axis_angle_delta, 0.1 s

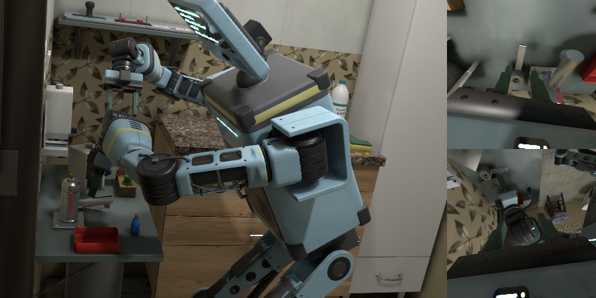R 409 -248 1037, 6 66 -75, -100 6 -3, 62. L 485 -156 827, 24 -7 -97, 26 97 -1, 36. Base. Camera 672 1279 1441, -35 -89 -30, -94 32 14

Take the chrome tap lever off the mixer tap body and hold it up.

right position: 0.0 0.0 0.0
left position: 0.0 0.0 -0.9; rotation: 0.04 -0.91 -0.42 0.5
base: 0.0 0.0 0.0
